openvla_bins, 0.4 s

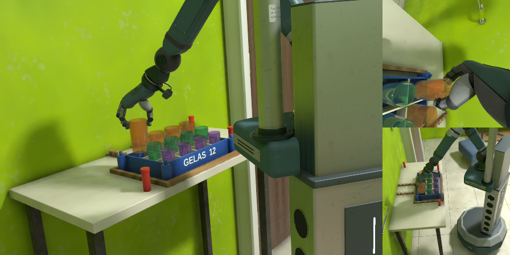R -167 -13 1285, 5 78 62, -100 8 -2, 51, tips 15 13 124, 21 78 125, 4 78 126. Base. Camera 411, -8 -97 -22

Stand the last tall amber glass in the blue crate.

131 165 136 129 129 128 95 129 128 129 128 128 128 128 128 128 128 128 128
